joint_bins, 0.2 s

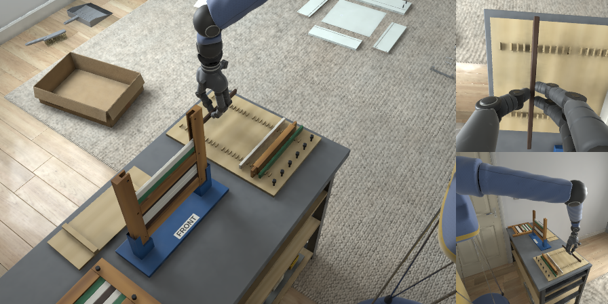R joints 81 25 -124 64 -50 9 -38, 891 -243 69, 0 0 -100, -99 13 0, 3, tips 0 -13 176, 15 12 178, -15 13 177. Torso joints 921. Base. Camera 262 712 1189, 33 -55 -76, -87 -49 -2

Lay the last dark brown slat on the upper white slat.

140 133 128 145 122 126 136 0 128 127 129 128 128 128 128 128 128 128 128 128 128
